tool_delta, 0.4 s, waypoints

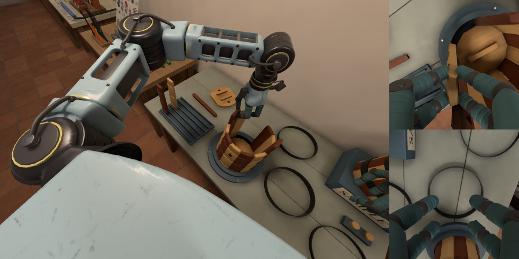R 453 385 25, 0 100 0, -63 0 -77, 35, tips 19 -26 131, 19 26 131, -19 26 131, -19 -26 131. L 186 389 303, 1 100 1, 18 1 -98, 4, tips 19 9 130, 19 -12 130, -19 -11 130, -19 10 130. Base. Head 32 59. Camera 626, 0 86 51, 100 0 0

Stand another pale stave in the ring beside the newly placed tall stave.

R500500500500500500501t500500500i500500500m500500500r500500500 L496502511500500501496t500482491i500528484m500527484r500473484 B500500500
